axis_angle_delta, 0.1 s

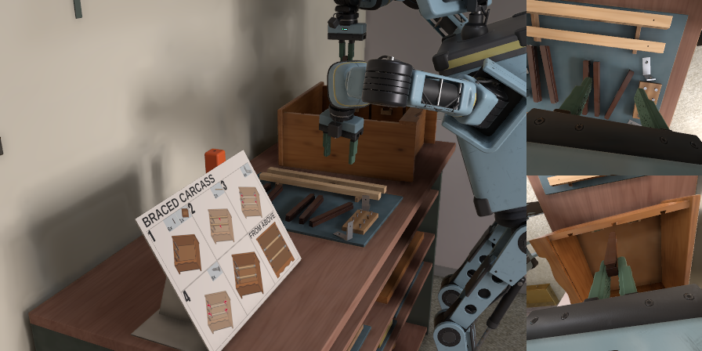R 456 -117 358, -1 2 -100, 100 -7 -1, 13. L 400 213 167, 7 -17 -98, -96 25 -11, 66. Base. Camera 44 1826 750, 32 -88 -36, -94 -33 -2

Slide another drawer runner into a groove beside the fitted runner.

right position: -0.1 0.0 0.0; rotation: 0.33 -0.10 0.94 0.2; gripper: 0.0
left position: 0.2 4.6 -3.7; rotation: 0.67 0.12 -0.73 11.0
base: 0.0 0.0 0.0
